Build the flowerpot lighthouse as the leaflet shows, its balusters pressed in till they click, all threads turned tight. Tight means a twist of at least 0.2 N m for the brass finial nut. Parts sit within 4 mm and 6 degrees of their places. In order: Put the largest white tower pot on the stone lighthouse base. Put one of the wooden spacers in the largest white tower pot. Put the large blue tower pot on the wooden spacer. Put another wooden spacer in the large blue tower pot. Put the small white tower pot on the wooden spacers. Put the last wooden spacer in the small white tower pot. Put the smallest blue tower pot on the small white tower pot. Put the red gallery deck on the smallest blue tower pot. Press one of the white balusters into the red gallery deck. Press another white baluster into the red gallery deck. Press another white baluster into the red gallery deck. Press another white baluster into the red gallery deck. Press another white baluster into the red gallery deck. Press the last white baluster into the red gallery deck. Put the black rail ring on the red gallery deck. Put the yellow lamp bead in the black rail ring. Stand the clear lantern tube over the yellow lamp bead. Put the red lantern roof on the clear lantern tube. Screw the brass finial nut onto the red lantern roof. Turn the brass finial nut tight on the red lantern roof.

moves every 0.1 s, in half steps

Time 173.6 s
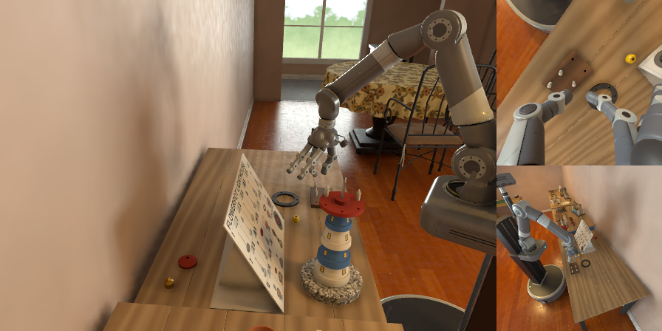C525 R565658564494600495417492444024t500476676i530625657m500523678r470625657e632526523

R500564523
R500552516503502501500
R500540507
R498528501501500502500
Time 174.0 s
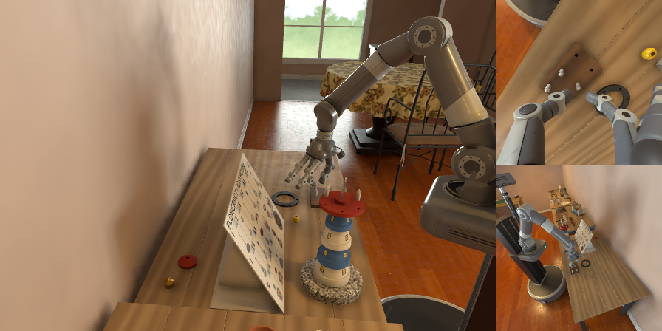C525 R564669567494600496416493446024t500476676i530625657m500523678r470625657e627531530

R500514500
hold
hold
hold
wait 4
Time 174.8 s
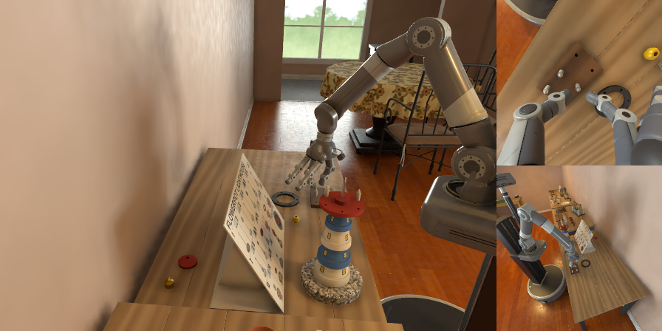C525 R565670567494600496417492445024t500476676i530625657m500523678r470625657e626531531

R503512501
R504526502
R503532501
R500530500
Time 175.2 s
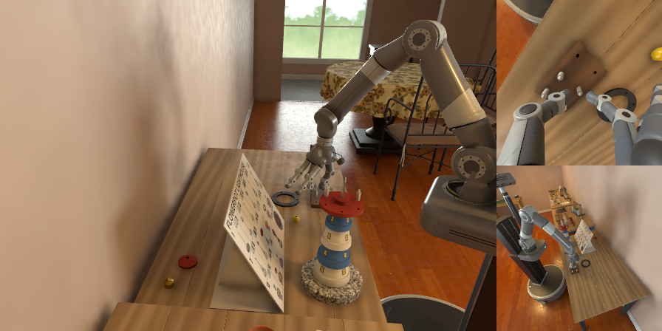C525 R565676568494600496417492445024t500476676i530625657m500523678r470625657e624533533

R500522500
R500516500
R500508500
hold
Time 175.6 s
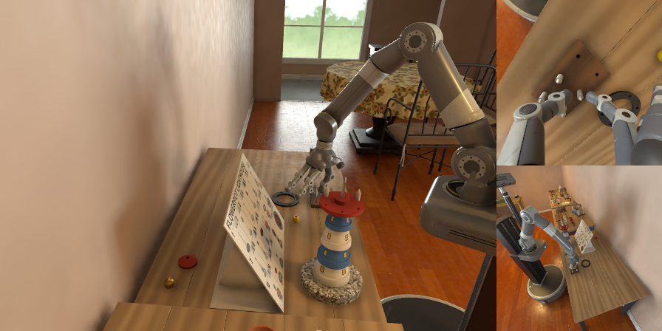C525 R565679568494600496417492446024t500476676i530625657m500523678r470625657e623535534

hold
Rt500504500m500495500
hold
Rt500504500m500494500
Rt500504500m500494500
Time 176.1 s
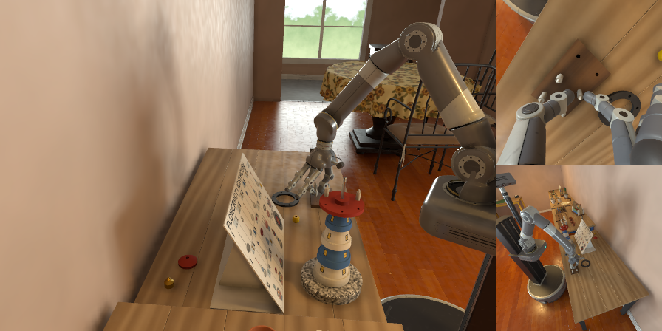C525 R565679568494600496417492445015t500479676i530625657m500517678r470625657e623535534

Rt500504500m500494500
Rt500504500m500494500
Rt500504500m500494499
Rt500502499m500496498
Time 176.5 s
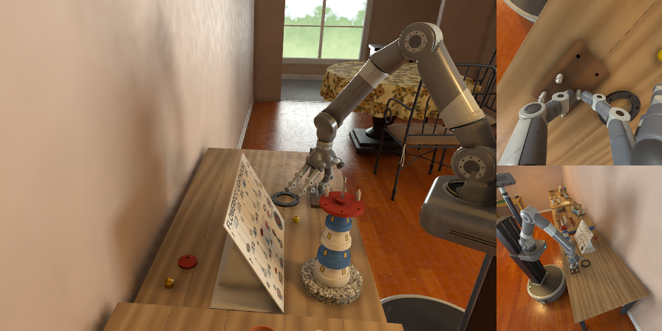C525 R565679568494600496417492445008t500482676i530625657m500513679r470625657e623535534

Rt500506497i500495504m500488494r500497502
Rt500511495i500493506m500481491r500493506
Rt500512495i500493506m500480491r500493506
Rt500512495i500492506r500492506
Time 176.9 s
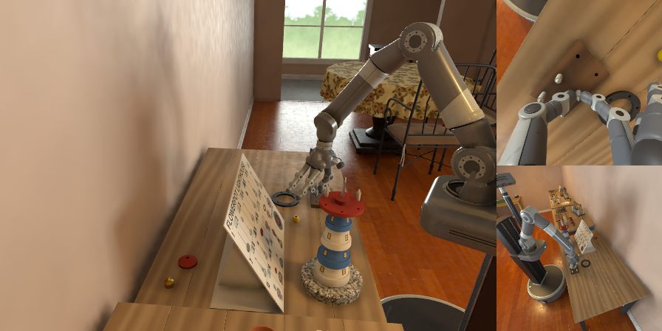C525 R565679568494600496417492445005t500483675i530618662m500512678r470618662e623535534

Ri500492506r500492506
Ri500492506r500492506
Ri500492505r500492505
R500496500i500492505r500492505
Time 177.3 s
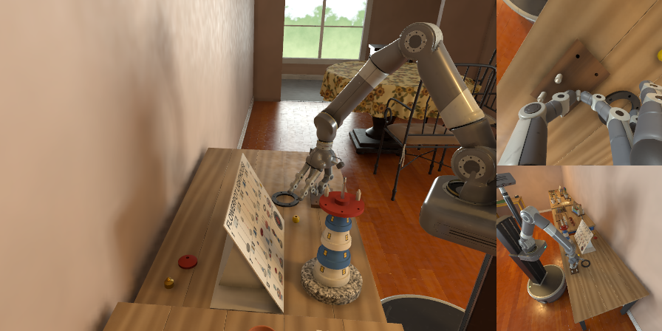C525 R565679568494600496417492445005t500483675i530608669m500512678r470608670e623535534

R500486500i500492505r500493505
R501472497i500492505r500492504
R497454488500496500500i500492504r500495503
R494440478500492500500i500495502r500500499
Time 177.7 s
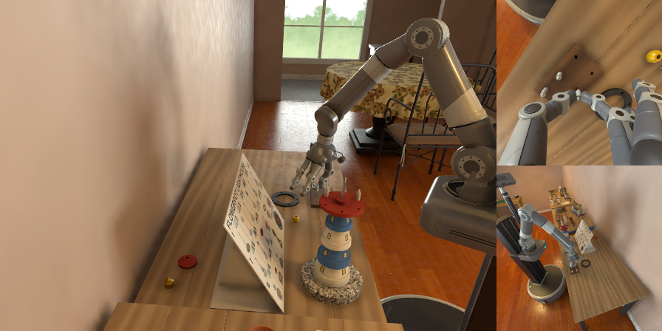C525 R565671566493600496418492444005t500483675i530599675m500512678r470600674e625532531

R491426468500490500500i500497501r500498501
R489416462500488500500i500497501
R488408456500486500500
R489406453499486498500
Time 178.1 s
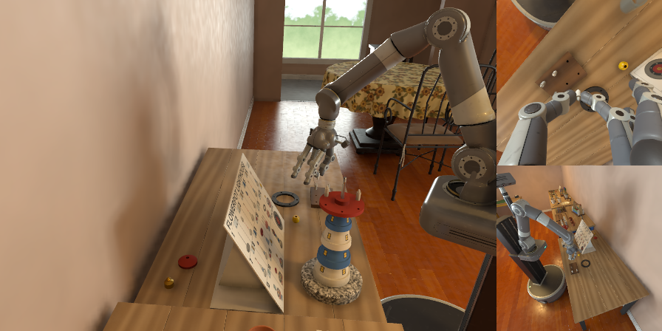C525 R562652557493600496424492436005t500483675i530596676m500512678r470599675e634524521

R488406452499486498500
R485406451499486498500
R486408448499484498500
R488410444499482498500
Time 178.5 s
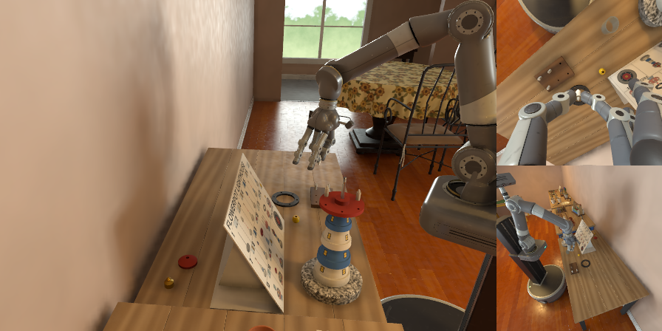C525 R560631546494600495432493427005t500483675i530595676m500512678r470598675e642519510

R488412440497480499500
R487416435497478499500
R488426428500474500500
R489434418500470500500
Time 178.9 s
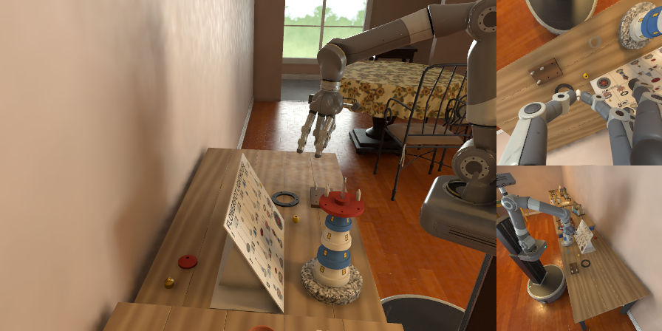C525 R557614531495600494446492416005t500483675i530595676m500512678r470598675e649517502

R494448411499468498500
R493462406499466498500
R491468403499464498500
R492470400499462498500
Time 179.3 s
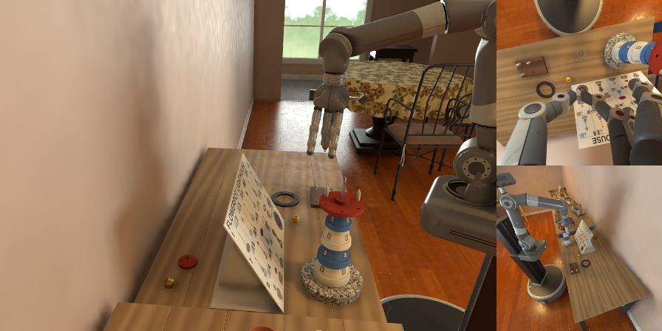C525 R556605509498600493471493405005t500483675i530595676m500512678r470598675e652516496

R491474398497464499500
R490476397498464501500
R488478398500464500500
R487482396499464498500
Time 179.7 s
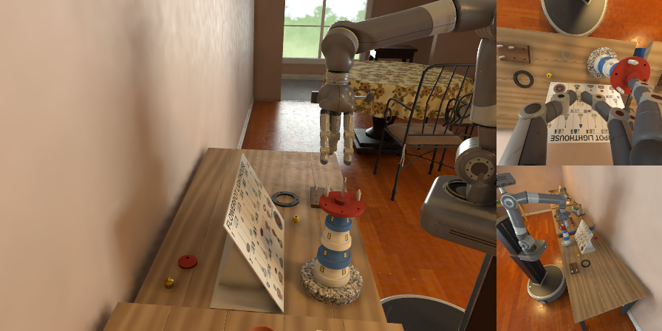C525 R554600487500600493498493400005t500483675i530595676m500512678r470598675e652516494

R484490398497464499500
R484498398498464501500
R480510400500464500500
R478520404498466501500
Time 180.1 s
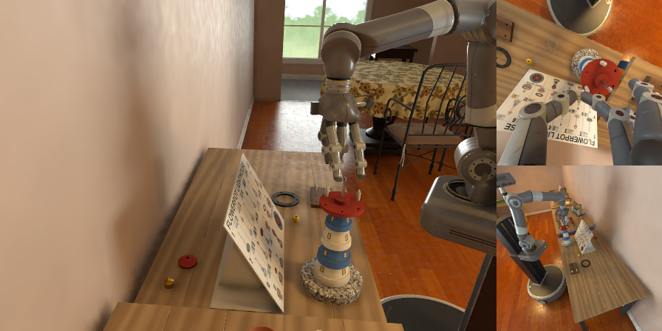C525 R550600464502600493526493404005t500483675i530595676m500512678r470598675e644517495

R476530417498470501500
R480532431498474501500
R484532445498480501500
R488532460498486501500
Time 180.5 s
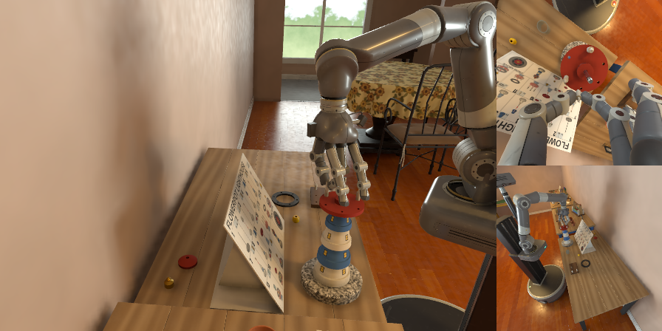C525 R546607450504600494543493410005t500483675i530595676m500512678r470598675e633520495

R494528478498492501500
R499524494
R501514502
R501504502
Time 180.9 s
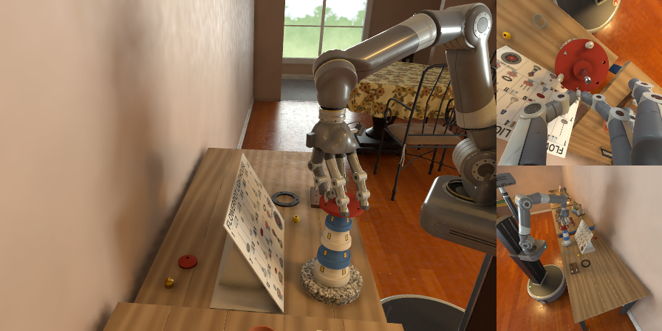C525 R546612448504600493545492411005t500483675i530595676m500512678r470598675e630521495

hold
hold
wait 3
R500502500504498502500t500519492i500501499m500470484r500500499
R501506497508498505500t500526487m500461476
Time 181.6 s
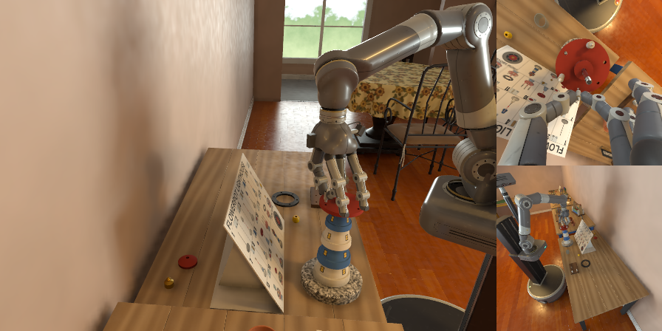C525 R546612448502600495545494411004t500484675i530595676m500511678r470598675e630521495

R501508497508500505500i500501500m500460475r500499500
R500506500t500526487i500500501r500498501
R500506500i500499501r500497501
R500508500i500498501
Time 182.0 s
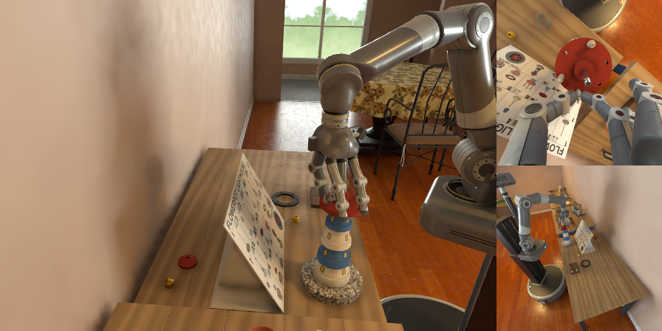C525 R545614448501600497545497411004t500485675i530596676m500511678r470595676e630521494

R500508500
R501508502
R503506501
hold
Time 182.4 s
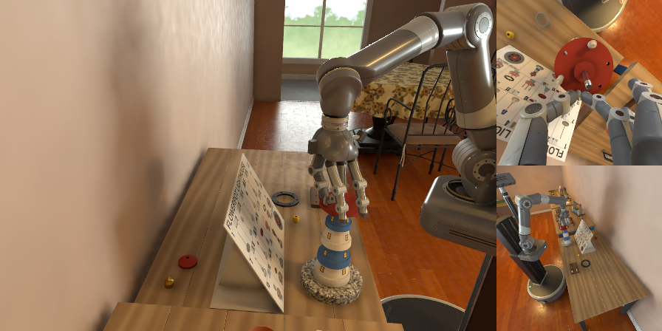C525 R546615448501600497545497411004t500485675i530595676m500511678r470595676e630521494

hold
hold
R498504501
R497512499502500496500
R497518499502500492500
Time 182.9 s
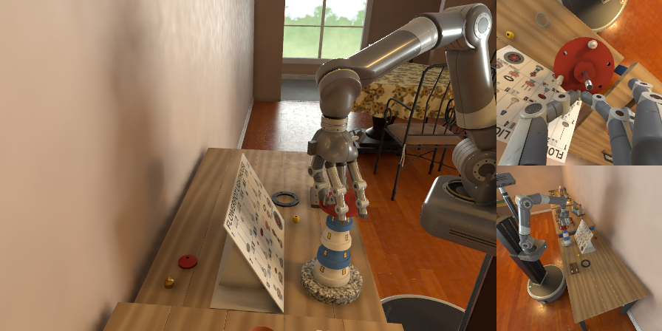C525 R545616448502600498545497411004t500485675i530595676m500511677r470595676e628522494

R497522499502500492500
R498522501502500492500
hold
R500518500502500496500
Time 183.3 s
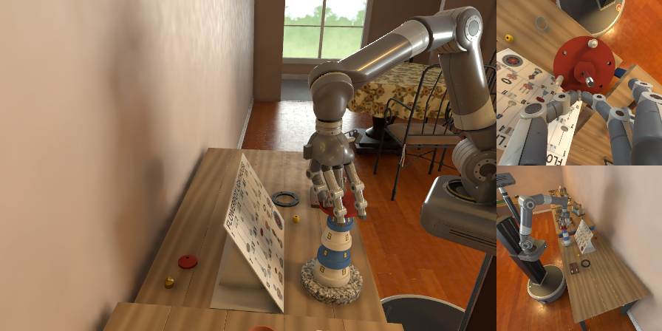C525 R545617447507600499545496411003t500485674i530595676m500512677r470595676e624524494

R500516500
hold
hold
hold
hold
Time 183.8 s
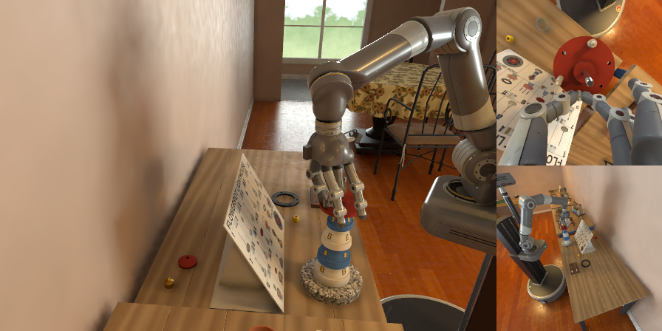C525 R545617447507600500545496411003t500485674i530595676m500512677r470595676e623524494

R504502502497500506500t500513495m500478490
R506490503496500514500t500499500m500499500
R506490503497500511500t500499500m500501500
R504492502499500505500t500498500m500502500
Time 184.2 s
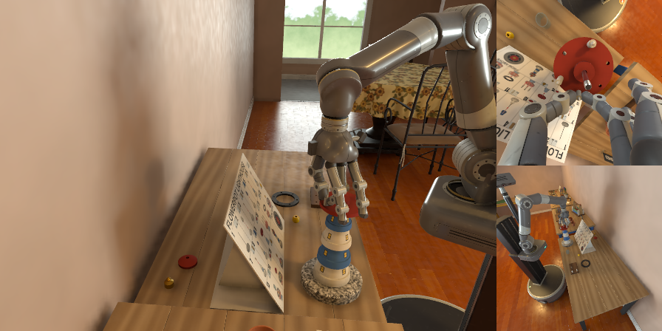C525 R546616448501600497545497411007t500483675i530595676m500513678r470595676e630521494

R501486502t500497499m500503499
R501470502t500493500i500508496m500508500r500509496
R504456514500504500500t500492501i500517491m500508500r500516492
R506448529499510498500t500495501i500520489r500517491
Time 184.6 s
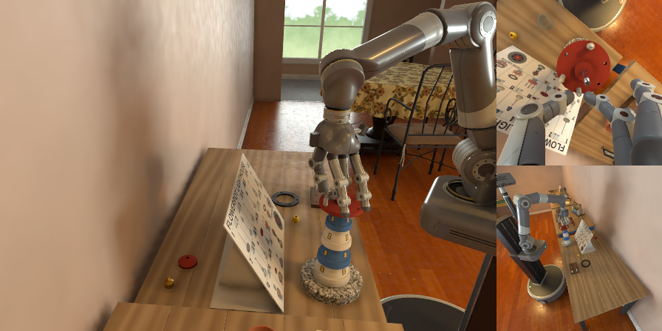C525 R546610449500600497544498410019t500478675i530602673m500520678r470602673e633520494

R511440549499518498500i500516489r500516489
R515440568500522500500i500512491r500515489
R518454585500528500500i500510492r500512491
R521472594499532498500i500507494
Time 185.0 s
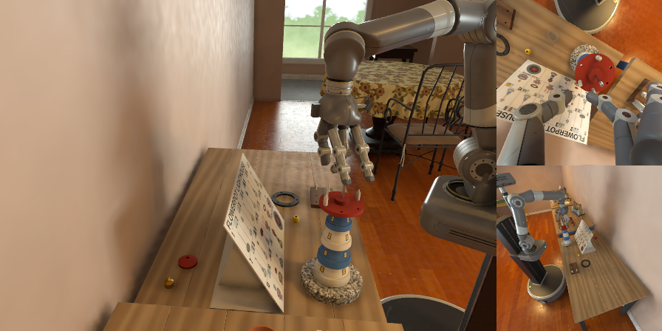C525 R548599460499600497532497405024t500476675i530619662m500523678r470620661e644517494

R522492601501534497500i500504497
R522506601501534497500r500501499
R521514599499534498500i500503497
R522522601500534500500i500501499
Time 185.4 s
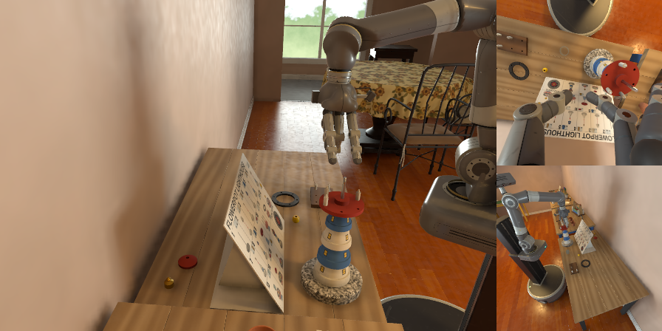C525 R554598485499600495503495400024t500476675i530624658m500523678r470624658e652516493

R521528599500534500500i500501499
R520532597499536498500
R519538595499536498500
R521544594500534500500
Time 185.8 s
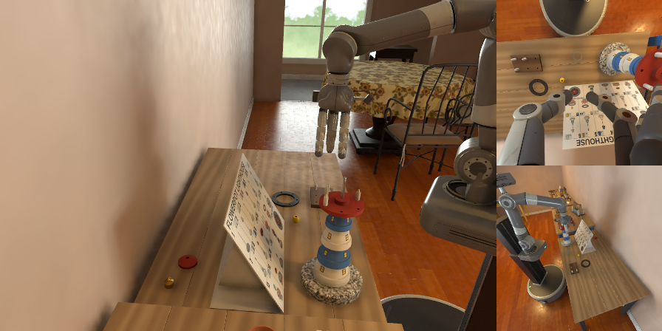C525 R558605507498600494476494403024t500476675i530625657m500523678r470623658e655515494

R522546589500534500500
R521550587500534500500
R520556586500534500500
R519560584501534502500
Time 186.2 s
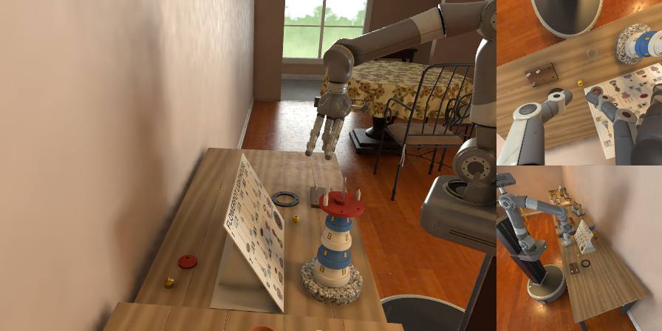C525 R563616526497600494451493413024t500476675i530625657m500523678r470623658e653516498

R521564578501532502500
R523568575500530500500
R523572570500528500500
R524576567501526502500
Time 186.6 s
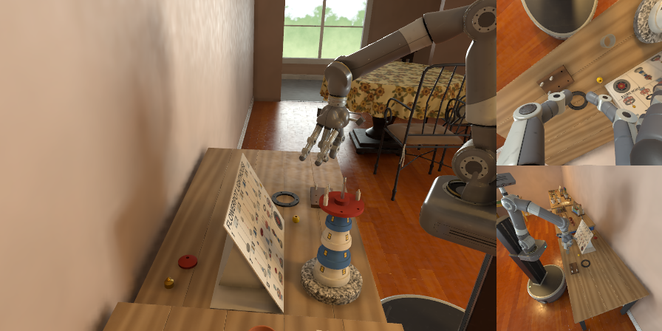C525 R567632543496600494432493427024t500476675i530625657m500523678r470623658e647517505

R523576563501522502500
R526580559501522502500
R525582555503520501500
R525580550503518501500
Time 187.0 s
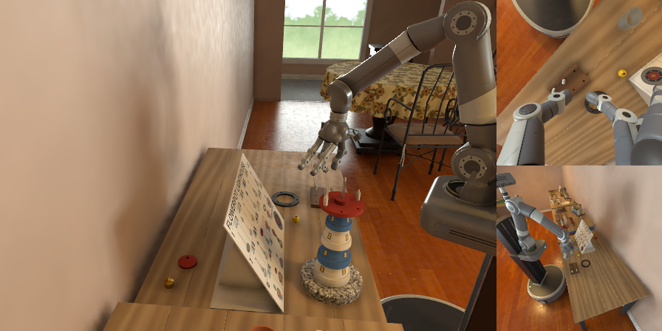C525 R573650557494600495420493440024t500476675i530625657m500523678r470623658e641520515

R521574543501516502500
R517566536501514502500
R513556525500510500500
R509548515500506500500
